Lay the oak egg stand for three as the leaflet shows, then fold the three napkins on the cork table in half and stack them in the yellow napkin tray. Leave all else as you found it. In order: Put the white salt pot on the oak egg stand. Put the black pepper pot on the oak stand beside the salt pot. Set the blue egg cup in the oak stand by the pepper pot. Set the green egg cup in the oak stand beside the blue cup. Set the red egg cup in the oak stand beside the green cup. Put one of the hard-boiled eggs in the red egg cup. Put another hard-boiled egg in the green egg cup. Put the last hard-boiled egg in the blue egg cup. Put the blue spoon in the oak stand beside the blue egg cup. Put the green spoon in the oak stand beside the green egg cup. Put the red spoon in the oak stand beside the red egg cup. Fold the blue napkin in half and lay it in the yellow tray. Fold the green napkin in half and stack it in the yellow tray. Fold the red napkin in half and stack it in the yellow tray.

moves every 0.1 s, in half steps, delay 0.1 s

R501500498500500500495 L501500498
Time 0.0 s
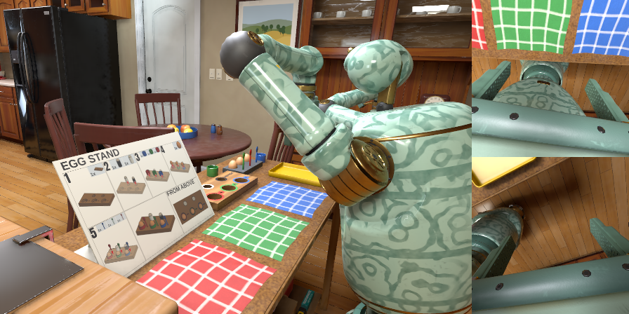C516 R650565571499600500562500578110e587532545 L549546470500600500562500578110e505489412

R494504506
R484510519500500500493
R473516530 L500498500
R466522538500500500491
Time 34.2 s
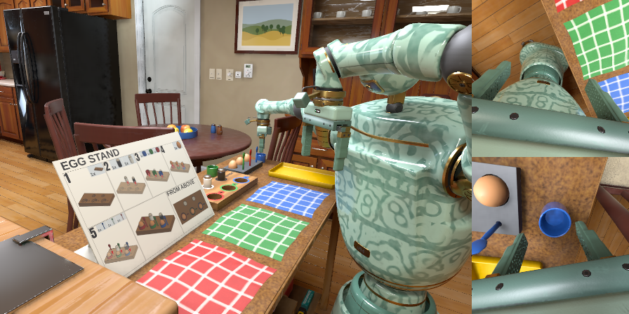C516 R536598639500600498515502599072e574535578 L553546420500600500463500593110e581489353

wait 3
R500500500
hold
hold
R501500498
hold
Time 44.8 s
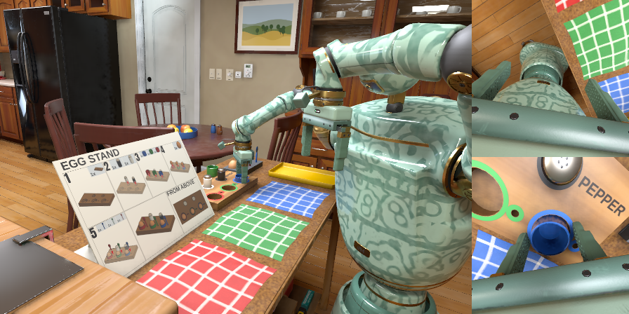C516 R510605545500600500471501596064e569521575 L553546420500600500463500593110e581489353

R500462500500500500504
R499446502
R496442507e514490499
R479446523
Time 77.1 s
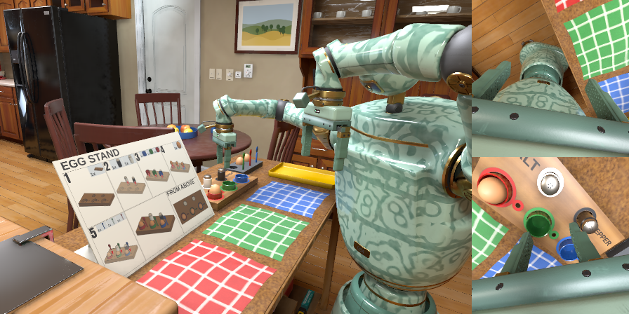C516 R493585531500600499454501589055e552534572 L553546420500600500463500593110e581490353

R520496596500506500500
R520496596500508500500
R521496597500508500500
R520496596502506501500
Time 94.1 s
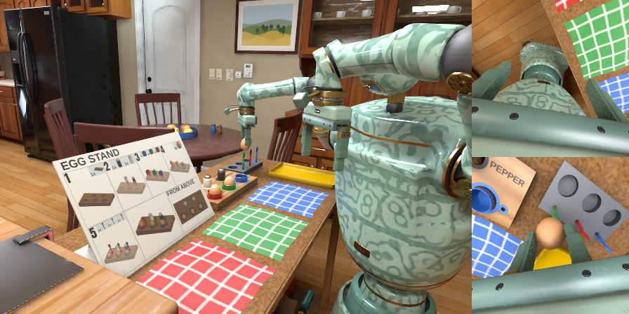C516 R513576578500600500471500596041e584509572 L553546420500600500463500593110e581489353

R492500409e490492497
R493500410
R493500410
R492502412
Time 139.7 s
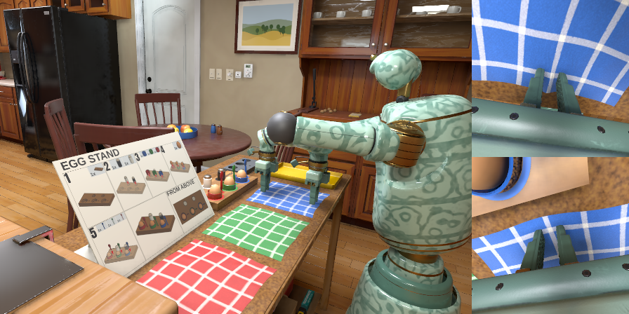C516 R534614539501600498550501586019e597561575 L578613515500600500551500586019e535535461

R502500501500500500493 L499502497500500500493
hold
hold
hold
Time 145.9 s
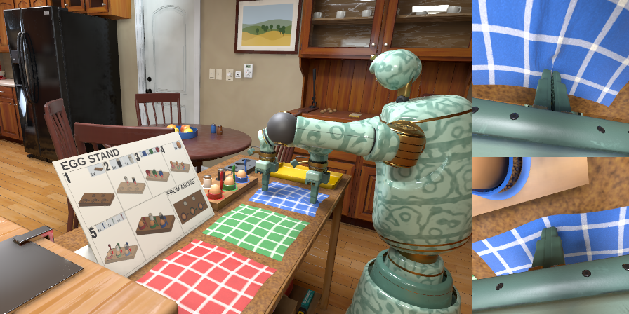C516 R535614539500600498550501586000e597561576 L578613515500600500551500586002e535535461

R501482498
R501484498500500500530
R500490500
hold
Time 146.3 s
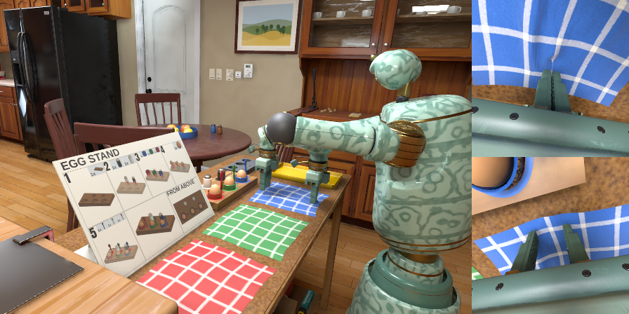C516 R535611539500600498550501586046e597559576 L578613515500600500551500586002e535535461

hold
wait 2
R503506499
R504512498
R504514498
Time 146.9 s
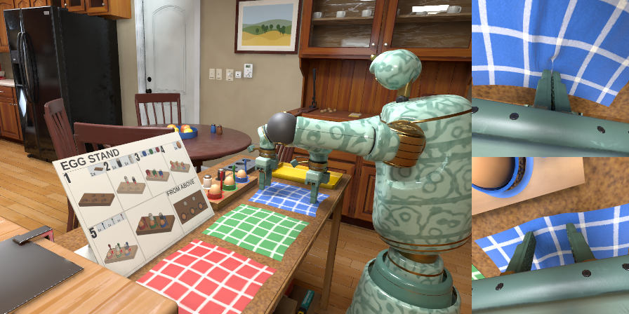C516 R535611539500600498550501586046e597559576 L578613515500600500551500586002e535535461

R503512499
R503510499
R503508499
hold
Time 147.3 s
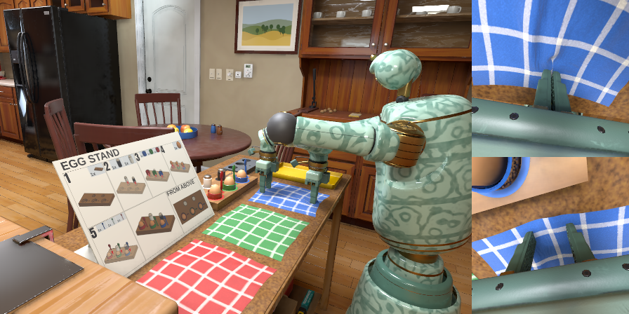C516 R535613539500600498550501586046e597561576 L578613515500600500551500586002e535535461

hold
R501504498501500498493
hold
hold
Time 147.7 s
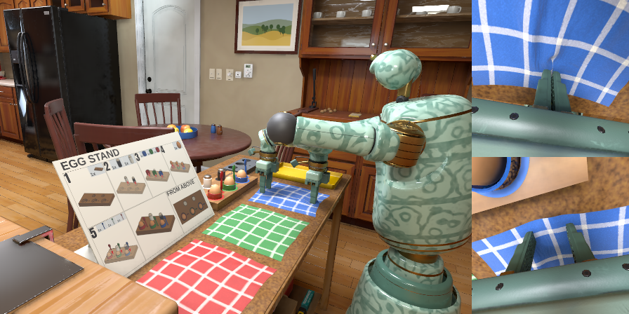C516 R535614539500600498551501586041e597561576 L578613515500600500551500586002e535535461

hold
hold
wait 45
R502504501500500500493
hold
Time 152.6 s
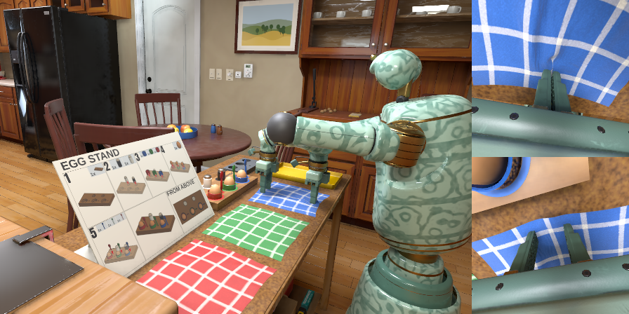C516 R535614538500600498550501586035e597561576 L578613515500600500551500586002e535535461

R502504501501500498497
hold
hold
R502504501500500500500
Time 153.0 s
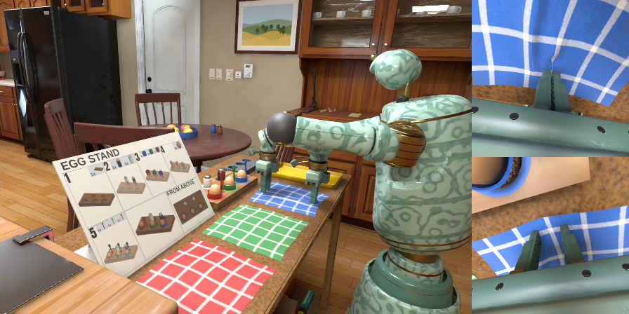C516 R535614538500600499550501586030e597561576 L578613515500600500551500586002e535535461

R502504501500500500493
hold
hold
hold
R502504501500500500493
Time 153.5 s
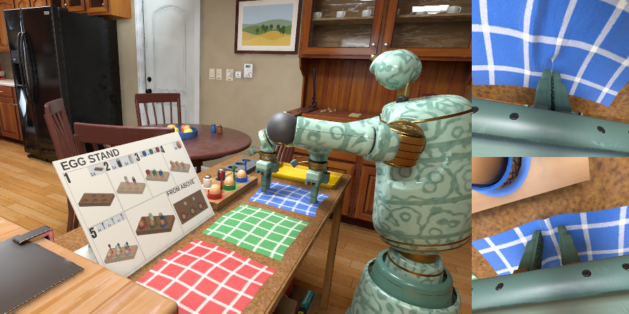C516 R535614538500600498550501586023e597561576 L578613515500600500551500586002e535535461

hold
R502504501501500498497
hold
hold
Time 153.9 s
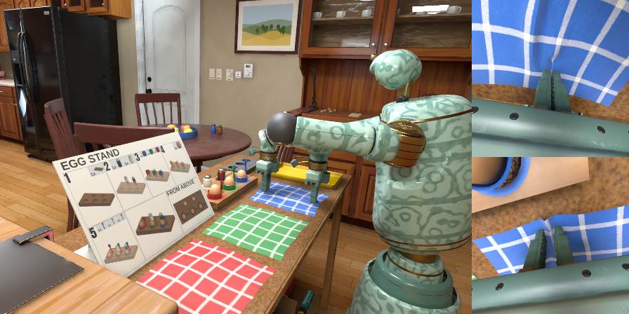C516 R535614539500600499550501587014e597561576 L578613515500600500551500586002e535535461

hold
R502504501500502500495
hold
hold
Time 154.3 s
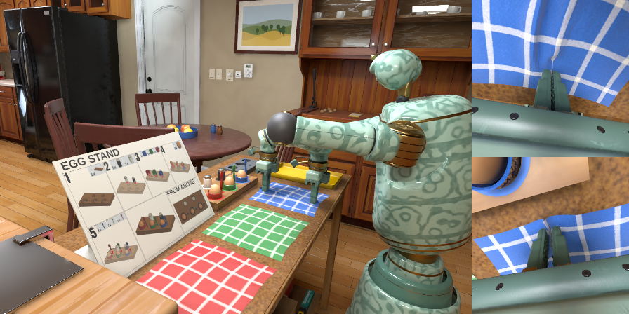C516 R535614539500600499550501586008e597561576 L578613515500600500551500586002e535535461

hold
R500504500500500500497
hold
R500504500500500500497
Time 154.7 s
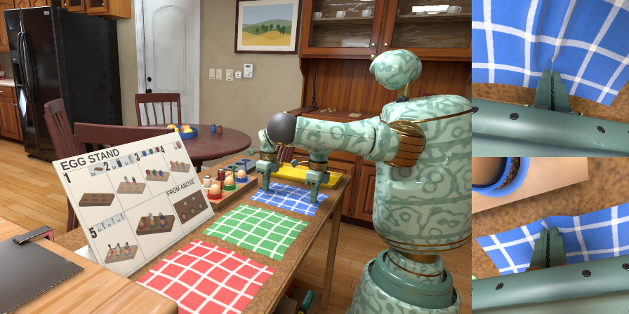C516 R535614539500600499551501586002e597561576 L578613515500600500551500586002e535535461

hold
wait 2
R500494500 L501492498
R500484500 L501482498
R501474498 L500472500
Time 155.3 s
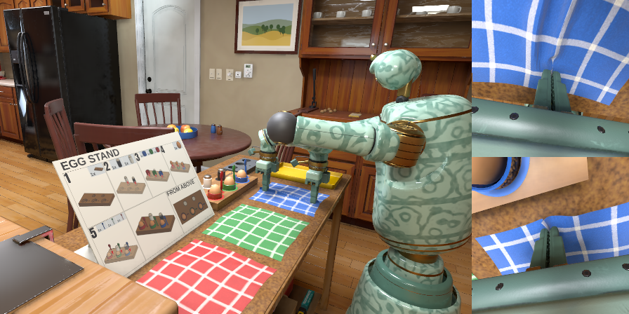C516 R535613539500600499551501586002e597561576 L578612515500600500551500586002e535534461

R503468499 L502468501
R503462499 L502464501
R500458500 L502460501
R501454498 L502454501e503470490
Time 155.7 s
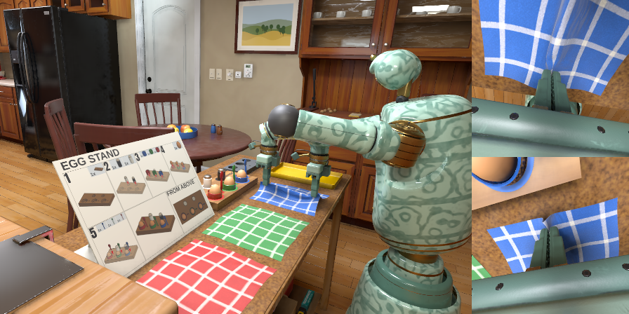C516 R535606539500600499551501586002e597557577 L578605515500600500551500586002e536529460

R501450498 L502450501e505470491
R501446498 L502446501
R501444498 L502444501
R503444499 L500446500
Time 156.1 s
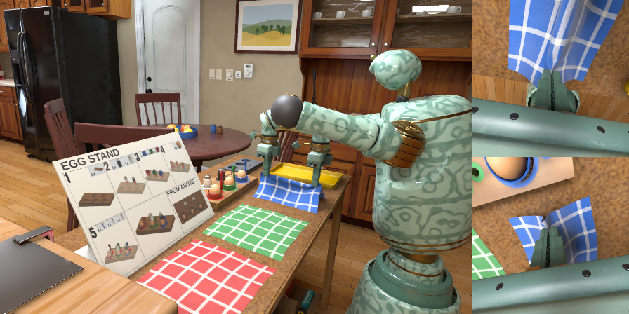C516 R535596538500600499550501586002e596551578 L578595515500600500551500586002e537522458

R503446499 L500448500
R501452498 L502452501
R501456498 L502456501
R501460498 L502462501
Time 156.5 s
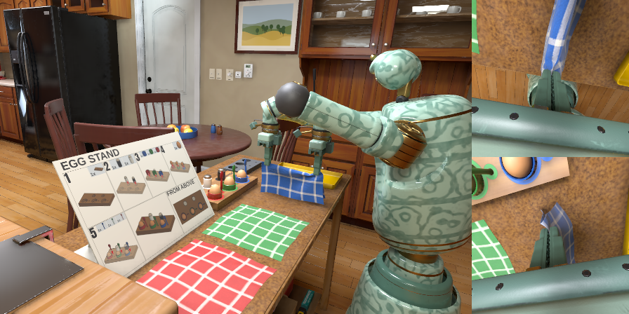C516 R535585538500600499550501586002e595544577 L578584515500600500551500586002e539514456

R501466498 L500468500
R501472498 L500472500
R501478498 L502478501
R500486500 L502486501
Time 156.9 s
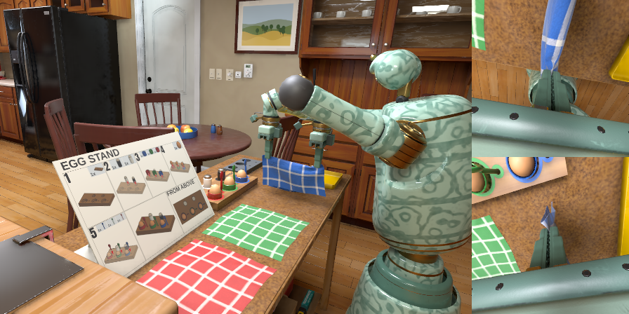C516 R535578538500600499550501586002e595539577 L578578515500600500551500586002e541510454

hold
hold
hold
R503498499
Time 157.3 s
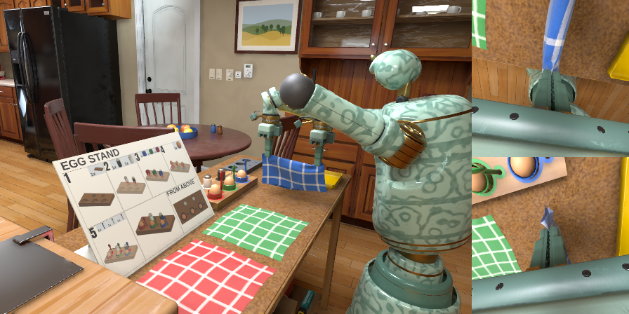C516 R535577538500600499550501586002e595538576 L578577516500600500551500586002e542508454

hold
L501500498
hold
hold
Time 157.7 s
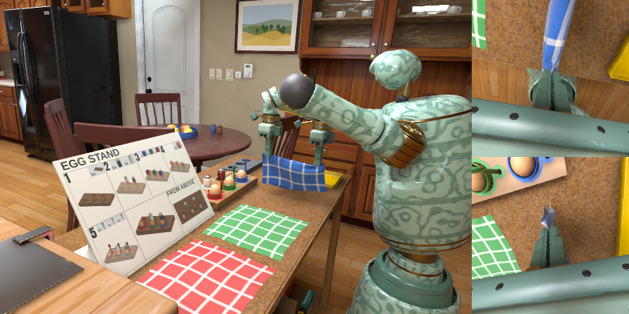C516 R535577538500600499550501586002e595538577 L578577515500600500551500586002e542508454

hold
hold
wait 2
R506500510501500498500 L506500510503500499500
R511500521504500498500 L511500521504500498500
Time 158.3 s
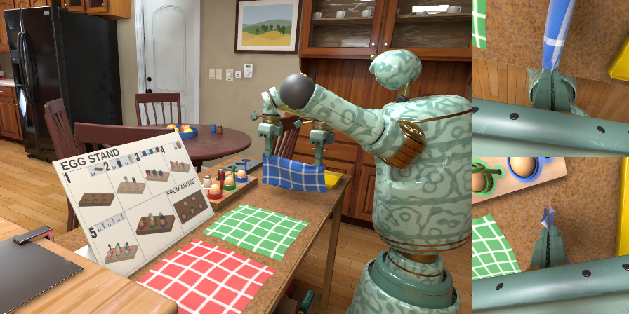C516 R535577538500600499550501586002e595538577 L578577515500600500551500586002e542508454

R512498531504500498500 L515500530507500497500
R514498534505500496500e507502523 L514498534507500497500
R519498539508500495500e508502526 L516498540507500497500
R520498545508500495500 L520498545508498495500
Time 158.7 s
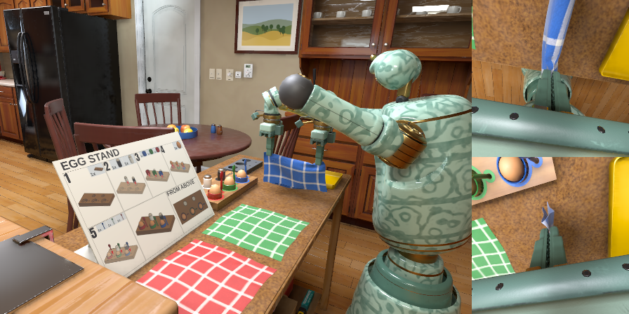C516 R538577544503600502550497586002e597538582 L581577522502600503551496586002e542509460

R521496550508500495500 L524498549509498496500
R524496554510500494500 L524498554509500496500e500516542
R528496559510498494500 L526498562512500496500e500518547
R530498567511498493500 L528498566513498494500
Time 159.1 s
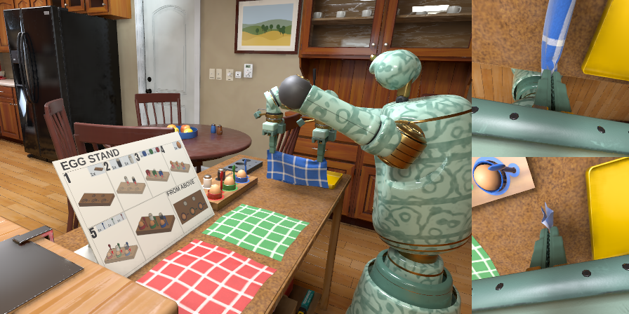C516 R542577554505600507550491586002e599536588 L585577531505600508550491586002e542511467

R531498570511500493500 L531498570513498494500
R531496572511500493500 L530496571513498494500
R532496571511500493500 L531496572513500494500
R532496571512500491500 L531498572514500492500
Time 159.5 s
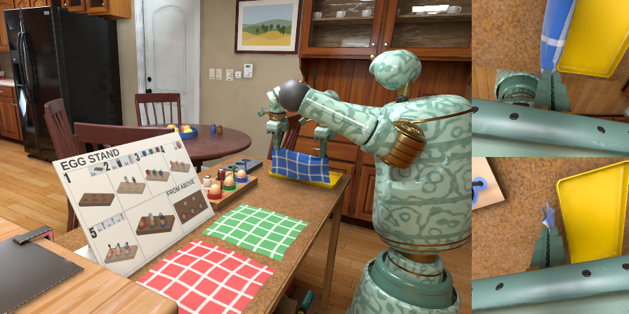C516 R549577570510598516548481586002e605533599 L592576547510598517548480585002e545514480

R532498571514498492500e528476535 L531500572514498492500
R532502571514498492500e531472535 L531502572514498492500
R533504569514500492500 L533506569516500493500
R533506566512500491500 L534510567516500493500
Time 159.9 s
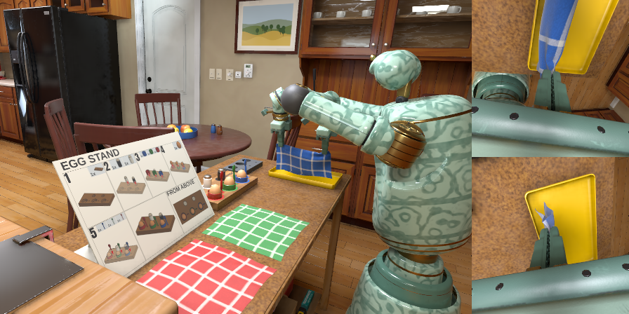C516 R555577585515596525546471584002e611528607 L598577562515596525546470583002e549519490

R533510562512500491500 L531512561516500493500
R531512558513500494500e523490523 L531512558515500495500
R529512550513500494500e522486518 L528512551513500494500
R527510544510500494500e518498517 L526512546513500494500
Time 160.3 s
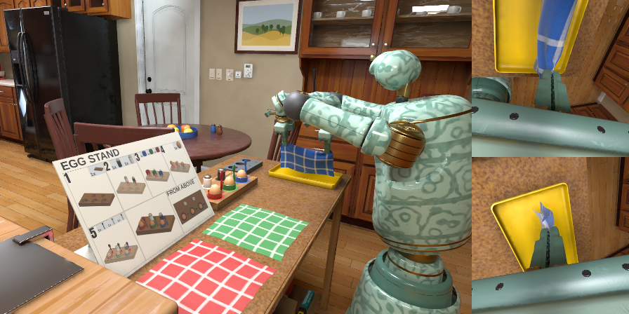C516 R561579596519593532544462581002e615527611 L604579574519592534545461580002e551523496

R523510539510500494500e516504516 L521512538510500494500
R519510535509500496500 L519510535509500496500
R516508528508500495500 L518506529509500496500
R516506524507500497500 L514506523508500498500
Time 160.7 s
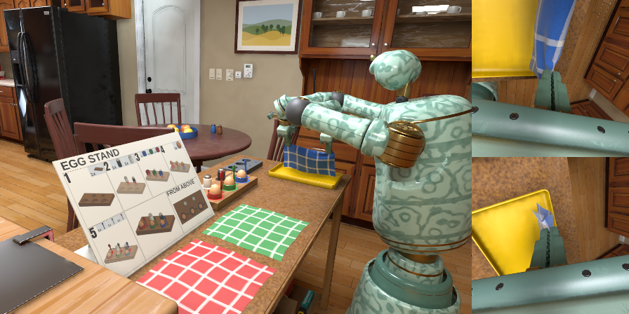C516 R566582605522589539543455578002e619527614 L609582582523589540543454578002e554528501

R512504519505500496500 L512506519507500497500
R508502514504500498500 L508504514
R505500508 L505500508
hold
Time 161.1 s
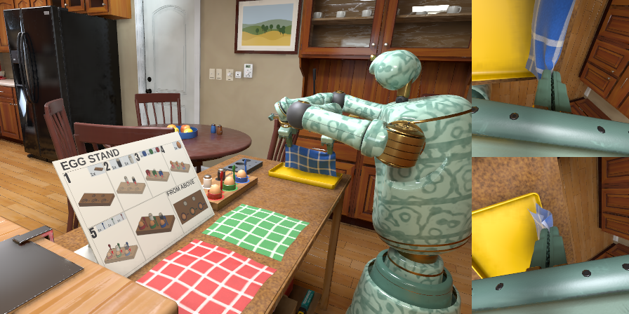C516 R568583609525587542542451577002e621528616 L611583587524587543543450576002e556531504

hold
L501500498
hold
hold
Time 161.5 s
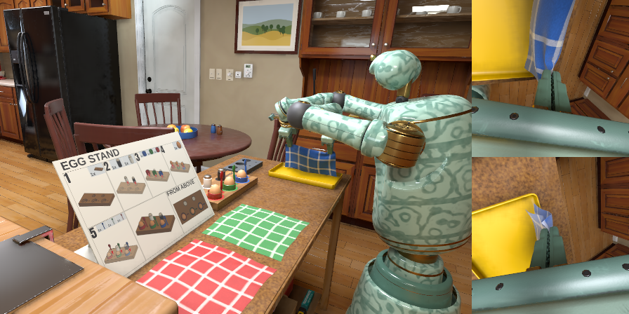C516 R568583609525587542542451577002e621528616 L611583587524587544543450575002e556531504

hold
hold
hold
R499506495 L499504497
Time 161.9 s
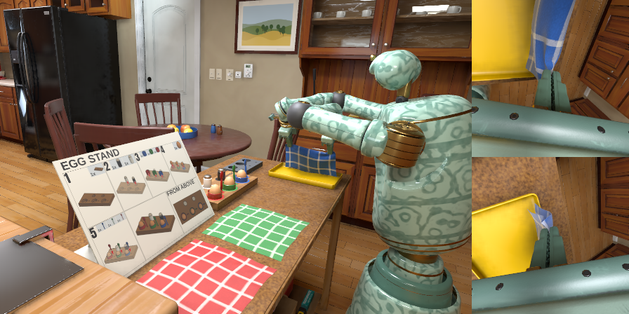C516 R568583609525587542542451577002e621528616 L611583587524587544543450576002e556531504

R494514490 L498510492
R490518485 L495514485
R489516479 L492516481503500499500
R487516476503500499500 L488516477
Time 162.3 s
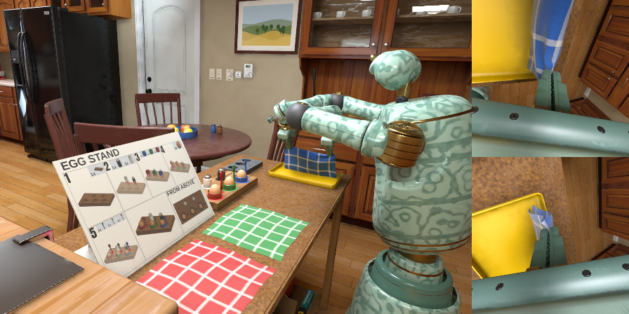C516 R567586607525587542542451577002e619529615 L611585585524587544542450575002e554532503

R486516473 L486518473503500499500
R486518473503498499500 L485520470502500497500
R487520471503498499500 L487522471
R487524471503500499500 L488522474503500499500
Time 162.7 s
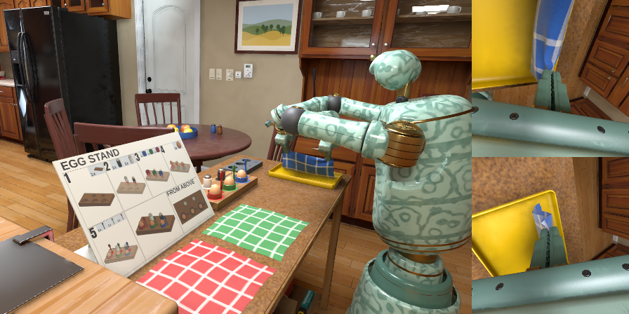C516 R564591601525586544541449576002e613531610 L607590579526585546542448574002e549535496

R486524473503500499500e477522477 L488524474503500499500
R488524474503500499500e480524479 L486526473503500499500
R487524476504500500500 L488526474504500498500
R488526477505500499500 L489528475
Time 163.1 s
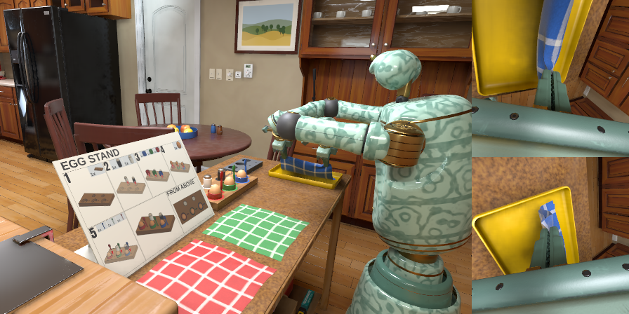C516 R561595596526585546541447575002e610535606 L605595574526584547541446573002e546538492

R488528477 L488528477503500499500
R490530478503498499500 L489530479503500499500
R491530480503500499500 L492530479504500498500
R491528480503500499500 L491530480
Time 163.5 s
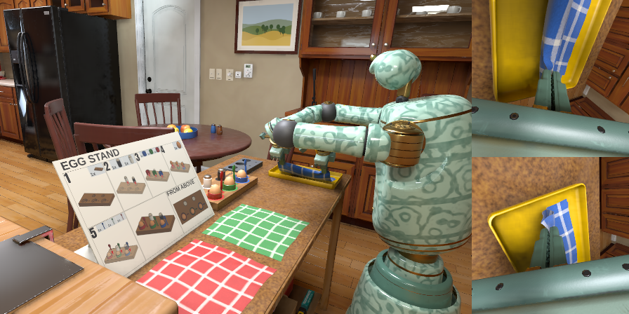C516 R559601592527583548540445573002e606539601 L602601570527583549541444572002e543543487

R491526483503500499500 L492526481
R492524486 L495524485501500498500
R496522488 L496522488
R494518490 L494520490
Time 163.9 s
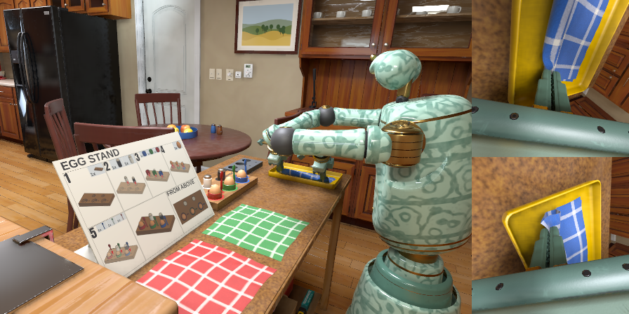C516 R557608588528583549540444572002e603544596 L600607566528582550540442571002e541550482

R496514491 L496514491
hold
L501502498
hold
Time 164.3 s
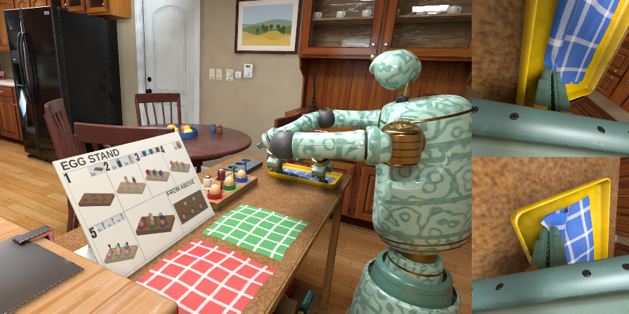C516 R556610587527583549540444573002e602545594 L600609565528582550540442571002e541551480

hold
R500500500500500500514 L500498500500500500514
hold
hold
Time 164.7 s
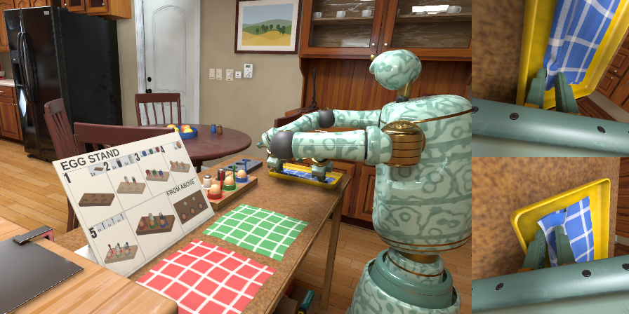C516 R556610587527583549540444573016e602545594 L599609565528582550540443571016e541551481

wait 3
R499490495 L499492495
R497482489 L496484488
R493474484 L493474484
R492470481 L492470481
